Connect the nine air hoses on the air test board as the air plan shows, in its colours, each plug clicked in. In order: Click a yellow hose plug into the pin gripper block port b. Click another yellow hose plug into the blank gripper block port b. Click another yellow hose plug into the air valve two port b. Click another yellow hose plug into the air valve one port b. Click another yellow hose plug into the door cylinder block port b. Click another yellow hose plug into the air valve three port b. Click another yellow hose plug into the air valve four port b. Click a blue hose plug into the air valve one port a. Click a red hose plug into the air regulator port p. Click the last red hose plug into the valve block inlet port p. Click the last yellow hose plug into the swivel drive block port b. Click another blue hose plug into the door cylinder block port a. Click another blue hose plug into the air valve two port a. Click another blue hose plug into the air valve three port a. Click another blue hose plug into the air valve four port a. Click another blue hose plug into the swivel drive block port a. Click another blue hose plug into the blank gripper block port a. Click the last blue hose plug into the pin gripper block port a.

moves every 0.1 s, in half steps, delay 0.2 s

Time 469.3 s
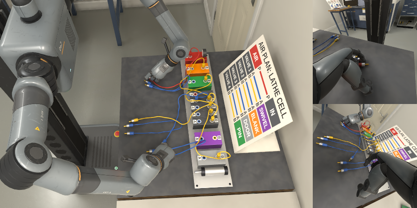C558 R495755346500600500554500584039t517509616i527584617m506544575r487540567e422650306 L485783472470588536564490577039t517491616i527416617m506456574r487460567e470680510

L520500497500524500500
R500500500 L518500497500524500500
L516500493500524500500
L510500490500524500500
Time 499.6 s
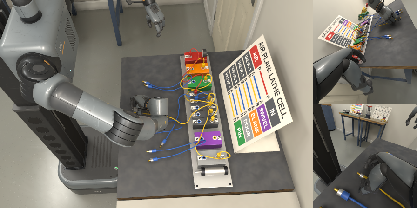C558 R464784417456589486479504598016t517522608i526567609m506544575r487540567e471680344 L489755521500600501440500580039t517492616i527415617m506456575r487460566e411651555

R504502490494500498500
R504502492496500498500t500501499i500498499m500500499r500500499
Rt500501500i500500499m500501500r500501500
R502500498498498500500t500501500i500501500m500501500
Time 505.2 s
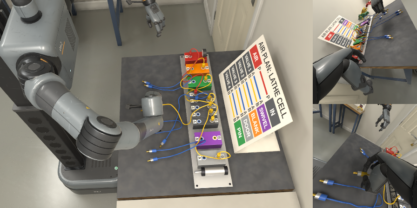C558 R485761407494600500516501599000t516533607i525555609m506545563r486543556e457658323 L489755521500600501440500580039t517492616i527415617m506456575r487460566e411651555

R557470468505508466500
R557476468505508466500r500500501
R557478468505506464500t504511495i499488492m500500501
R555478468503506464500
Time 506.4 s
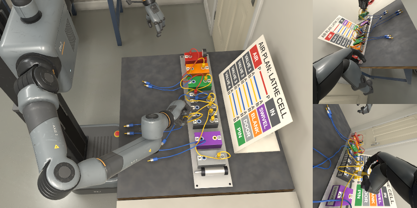C558 R525746387568573503521476595001t516533607i525555609m506546563r486543556e427687307 L489755521500600501440500580039t517492616i527415617m506456575r487460566e411651555

R559494472505508464500
R559500474503510462500
R561508478503510466500
R563528482503506476500
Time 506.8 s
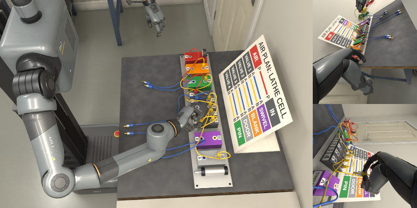C558 R538744381585552501518468593000t516533607i525555609m506546563r486543556e416717320 L489755521500600501440500580039t517492616i527415617m506456575r487460566e411651555

R562544488502502488500
R546552494
R526550497
R510538500t507520489i499481485
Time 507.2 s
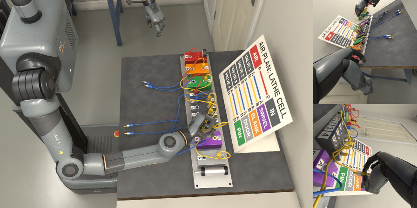C558 R551752377591542500517465592001t516533607i525555609m506546563r486543556e419732339 L489755521500600501440500580039t517492616i527415617m506456575r487460566e411651555

R500524502t506518490i499482486
R498512502t506514493i499486490m500500499r500500499
Rt505510496i499489493
hold
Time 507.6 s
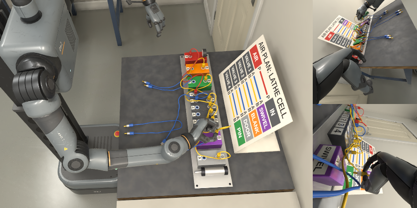C558 R552758377591542499517465592001t516533607i525555609m506546563r486543556e420734344 L489755521500600501440500580039t517492616i527415617m506456575r487460566e411651555

hold
R504508498
R506516498
R506520498
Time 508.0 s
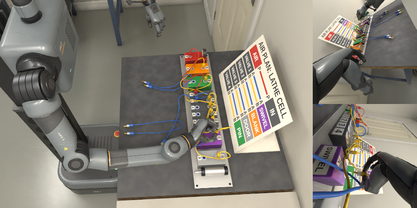C558 R552759377591542499517465592001t517533608i525555609m506546563r486543555e421734344 L489755521500600501440500580039t517492616i527415617m506456575r487460566e411651555

R506522498
R502520500500500498500t501512495i499488493m500500501r500500501
R500518500
R498514502
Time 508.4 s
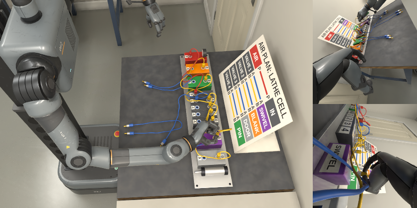C558 R554763377591541499517465592001t517533608i525555610m506546563r486543556e422735348 L489755521500600501440500580039t517492616i527415617m506456575r487460566e411651555

R500510500t503513494i499487492
R500508498
Rt504515493i499485490
Rt505517491i499483488
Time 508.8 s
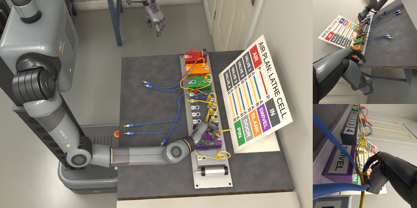C558 R553765377591541499517465592001t515533607i525555610m506546563r486543556e422736349 L489755521500600501440500580039t517492616i527415617m506456575r487460566e411651555

Rt505519490i498481487
R500506498t506522488i499478484
R496512498504500502500t506523487i498477483
R494518496508502500500i498477482
R494528492508502500500t507524487
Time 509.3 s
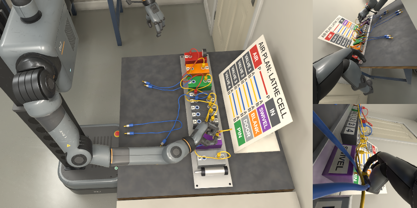C558 R553765377591541500517464592000t515534607i525555610m506546563r486543556e422736350 L489755521500600501440500580039t517492616i527415617m506456575r487460566e411651555

R496534490506500502500
R498540488504500502500
R498546486
R497548484
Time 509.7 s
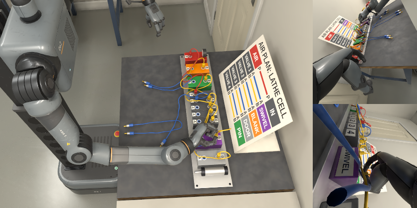C558 R553767377592540502516459590000t512536607i525556611m506546563r486543556e423737353 L489755521501600501440500580039t517492616i527415617m506456575r487460566e411651555

R501542482
R499544482 L506500496
R499540482
R502530488
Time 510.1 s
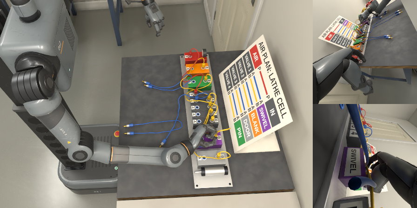C558 R552769377592539503515457589000t510539606i525557611m506546563r486543556e423737354 L488755522501600500440500580039t517492616i527415617m506456575r487460566e411651555

R502518494
R502512498498502504500
R502506500
R502506500t511519488i498474480
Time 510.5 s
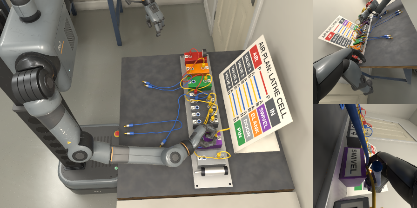C558 R552769377592540502516458589000t510539606i525557611m506546563r486543556e422737353 L489755521501600501440500580039t517492616i527415617m506456575r487460566e411651555

hold
hold
R502504500i498476482 L500500500
R502502500t509515493i499480487m500499501r500499501
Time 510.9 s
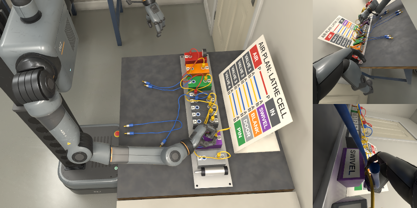C558 R552769377591541502517458589000t510538606i525556611m506546563r486543556e422737353 L489755521500600501440500580039t517492616i527415617m506456575r487460566e411651555

Rt506497504i500501500m500498506r500498505
R500502498t503479508i502523506m500500507r500498506
R500498498t505472509i503529506m500499510r500497507
R500490498t505473505i503528504m500500506r500499506
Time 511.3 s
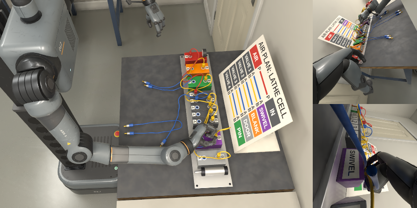C558 R552769378591541502517458589000t511536608i525557611m506544567r487542559e421737353 L489755521500600501440500580039t517492616i527415617m506456575r487460566e411651555

R494474498498498504500t504486502i501512501m500500504
R486462498498496510500t502496500i500502500m500500501 L500500500
R478448499497494520500r500500501
R468442499495492530500
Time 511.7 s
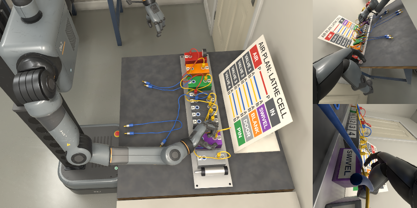C558 R552765378590543502517460590041t517508616i527586617m506544574r487540566e420735347 L489755521500600501440500580039t517492616i527415617m506456575r487460566e411651555

R456442499495490534500 L500500498
R448450500495490534500e516386385
R446458500495490532500e517386409
R446466502495490530500e518392431
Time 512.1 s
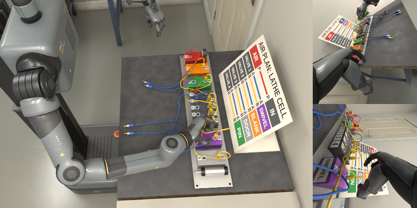C558 R543754378578562505520467592039t517509616i527584617m506544575r487540567e422716321 L489755521500600501440500580039t517492616i527415617m506456575r487460566e411651555

R454474502495492526500e512412454
R466482499497494520500e509436474
R480490499498496512500
hold
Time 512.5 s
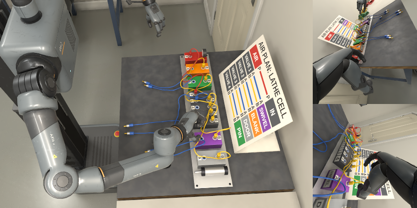C558 R532748378564577505521476595039t517509616i527584617m506544575r487540567e424696309 L489755521500600501440500580039t517492616i527415617m506456575r487460566e411651555

hold
hold
R494504496498496506500
R486510490496494514500
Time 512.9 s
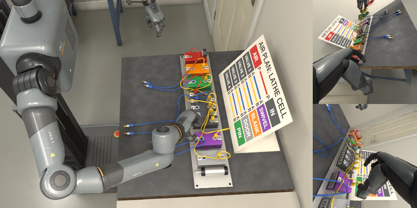C558 R530747378561579506521477595039t517509616i527584617m506544575r487540567e425694309 L489755521500600501440500580039t517492616i527415617m506456575r487460566e411651555

R477514485495490522500
R471516483493488526500
R467520477491488530500
R465522477491486534500
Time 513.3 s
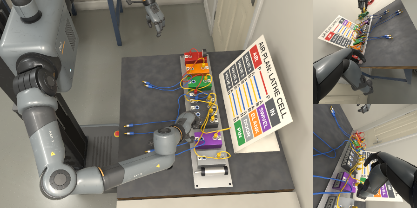C558 R526750375551586506518482597039t517509616i527584617m506544575r487540567e427690308 L489755521500600501440500580039t517492616i527415617m506456575r487460566e411651555

R465522477491484534500
R463522477491486534500
R463522475489486534500
R463522475489486534500
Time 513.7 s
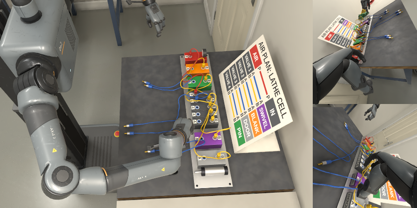C558 R517755370528596504511492599039t517509616i527584617m506544575r487540567e431686308 L489755521500600501440500580039t517492616i527415617m506456575r487460566e411651555

R463524477491484534500
R463524479491484534500
R465524479489486534500
R465526477489486534500
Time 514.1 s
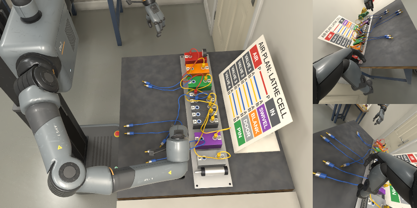C558 R508760365502600499500501600039t517509616i527584617m506544575r487540567e436686310 L489755521500600501440500580039t517492616i527415617m506456575r487460566e411651555

R465528477489486534500
R465530479489484534500
R467532481491484534500
R469534483491486532500
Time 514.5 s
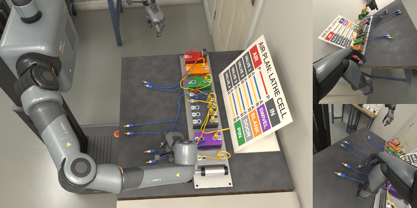C558 R500766359477597490489507599039t517509616i527584617m506544575r487540567e442689315 L489755521500600501440500580039t517492616i527415617m506456575r487460566e411651555

R473538485491490524500
R476538487495492516500
R480534489496496508500
R484528491
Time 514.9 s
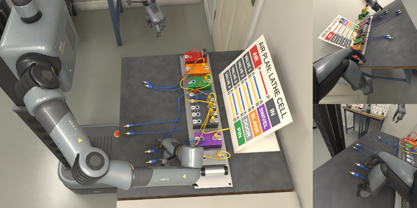C558 R493773355459589482478509597039t517509616i527584617m506544575r487540567e448694320 L489755521500600501440500580039t517492616i527415617m506456575r487460566e411651555

R492516494500500500500
hold
R500500500
hold
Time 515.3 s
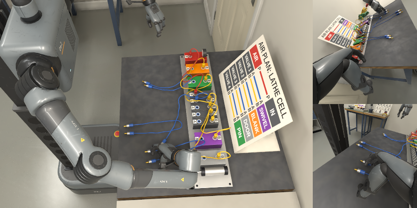C558 R490778354457588481476509597039t517509616i527584617m506544575r487540567e447695321 L489755521500600501440500580039t517492616i527415617m506456575r487460566e411651555

hold
R498504498
R498508498
R498510498
R498510498
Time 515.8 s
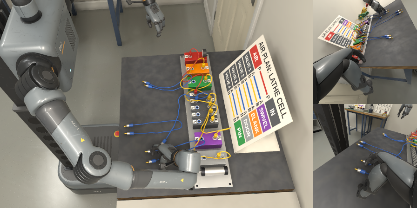C558 R490779353457588481476510597039t517509616i527584617m506544575r487540567e447696321 L489755521500600501440500580039t517492616i527415617m506456575r487460566e411651555

R498510500
R498510500
R500512500
R500512500
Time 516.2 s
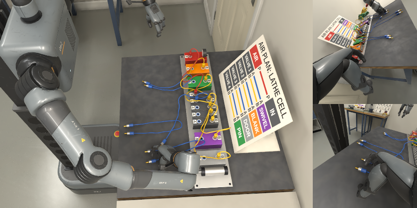C558 R489781353457588481477510597039t517509616i527584617m506544575r487540567e447697322 L489755521500600501440500580039t517492616i527415617m506456575r487460566e411651555

R500510500498498498500
R500510500
R500500500500500500500
hold
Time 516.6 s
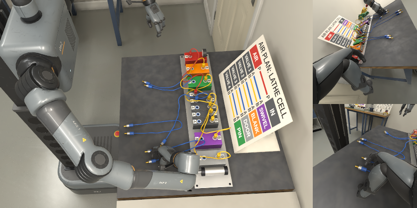C558 R489783353458588480476510596039t517509616i527584616m506544575r487540567e448698322 L489755521500600501440500580039t517492616i527415617m506456575r487460566e411651555

hold
hold
hold
hold
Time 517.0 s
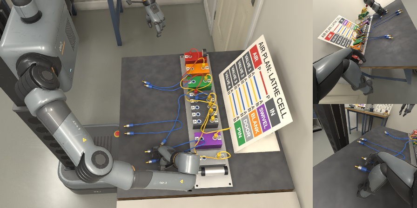C558 R489783353457588480476510597039t517509616i527584617m506544575r487540567e447698322 L489755521500600501440500580039t517492616i527415617m506456575r487460566e411651555

R498502502t500502498i500498498
R496504504t500505493i500495493
R494506504
R496506504t500504495i500496495
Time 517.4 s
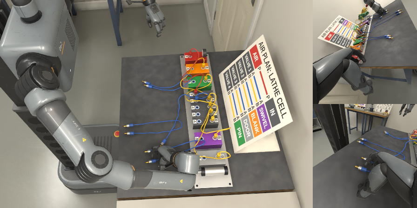C558 R489784354457588480476510597035t517511613i527581614m506544575r487540567e447698322 L489755521500600501440500580039t517492616i527415617m506456575r487460566e411651555

R496506502t500505498i500495498
R496504502t500505499
Ri500496499
R498500502t500504500i499495500
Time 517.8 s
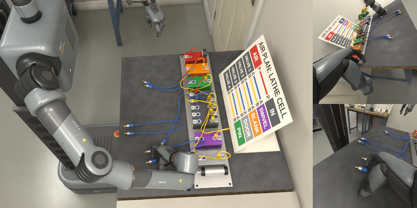C558 R488785354457588480476510597026t517517608i527575609m506544575r487540567e447698322 L489755521500600501440500580039t517492616i527415617m506456575r487460566e411651555

Rt500504500i499495500
R498500502i500495500
R498500502t500503500i499495500
R498500502i500495500
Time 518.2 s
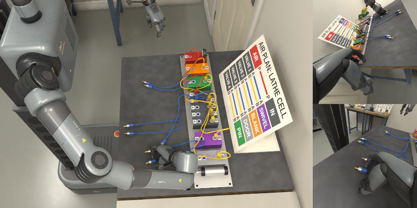C558 R488785355457588480476510597019t517521608i526570609m506544575r487540567e447698322 L489755521500600501440500580039t517492616i527415617m506456575r487460566e411651555

R498500502t500502499i500495500
R498500502t500503499i500495500
R498500502t500504500i500495500
R498500502t500504500i500495500
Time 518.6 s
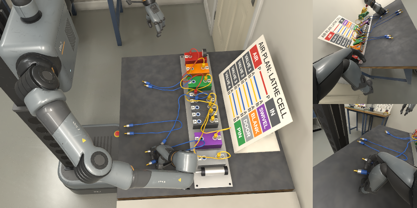C558 R487785355457588480476510597013t517524607i525564609m506544575r487540567e447698322 L489755521500600501440500580039t517492616i527415617m506456575r487460566e411651555

Rt500504500i500495500
Rt500504500i500495500
Rt500504500i500495500
Ri500495500
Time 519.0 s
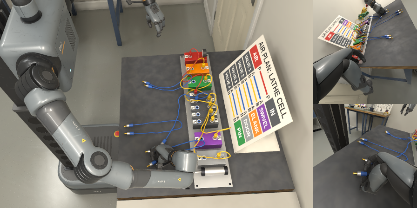C558 R487785356457588480476510597005t517529608i525558609m506544575r487540567e447698322 L489755521500600501440500580039t517492616i527415617m506456575r487460566e411651555

Rt500503500i500497500
Rt501507497i500493496m500500499r500500499
Rt502515493i499486491m500500497r500500497
Rt503522488i498480485
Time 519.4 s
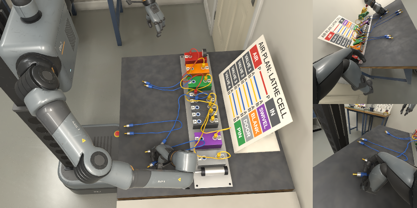C558 R487785356457588480476510597002t517531608i525555610m506544575r487540567e447698322 L489755521500600501440500580039t517492616i527415617m506456575r487460566e411651555

Rt503518491i499483488m500500497r500500497
Rt502514494i499487492m500500497r500500497
Rt502512494i499488493m500500497r500500497
Rm500500497r500500497
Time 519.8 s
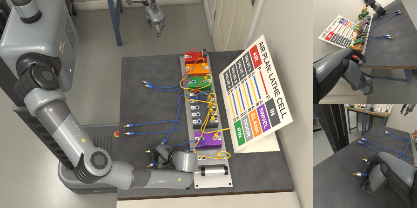C558 R487785356457588480476510597002t517531608i525555610m506544571r487540563e447698322 L489755521500600501440500580039t517492616i527415617m506456575r487460566e411651555

R500498498m500500497r500500497
R500484496500502498500
R502468494500504494500m500500497r500501498
R506458494499508484500
